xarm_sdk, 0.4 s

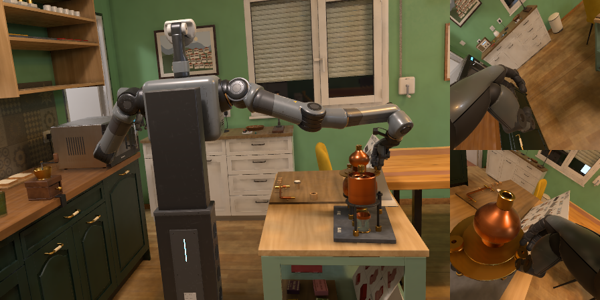R 179 -757 1010, 0 20 -98, 100 9 2, 27, tips 17 24 123, 26 69 125, 6 67 124, -13 41 57. L 521 351 1168, 0 0 -100, -100 9 0, 17, tips 17 -23 108, 26 -69 109, 6 -44 75, -13 -40 67. Base. Camera -1575 -388 1464, 97 14 -20, 13 -99 -8
right.set_servo_cartesian([179.1, -757.1, 1010.4, 179.0, -11.5, 95.5])
right.set_gripper_position(240)
right.move_thumb(16.5, 24.5, 122.9)
right.move_index(25.5, 69.0, 124.9)
right.move_middle(5.6, 67.2, 124.3)
right.move_ring(-13.4, 40.9, 57.0)
left.set_servo_cartesian([520.6, 351.4, 1167.7, 179.9, 0.1, -95.0])
left.set_gripper_position(148)
left.move_thumb(17.3, -23.3, 108.1)
left.move_index(26.0, -69.2, 108.7)
left.move_middle(5.6, -44.0, 74.7)
left.move_ring(-13.1, -40.4, 66.5)
base.move(0.0, 0.0, 0.0)

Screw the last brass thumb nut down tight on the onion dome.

right.set_servo_cartesian([179.6, -755.4, 1006.8, 179.8, -8.2, 113.1])
right.move_thumb(16.6, 25.5, 123.9)
right.move_index(25.4, 69.1, 124.9)
right.move_middle(5.6, 68.3, 124.3)
right.move_ring(-13.3, 40.5, 66.1)
left.set_servo_cartesian([521.1, 351.6, 1167.5, 179.9, 0.1, -95.1])
left.move_thumb(17.4, -22.6, 108.1)
left.move_index(26.0, -68.7, 108.6)
left.move_middle(5.6, -44.0, 74.8)
left.move_ring(-13.3, -40.2, 66.0)
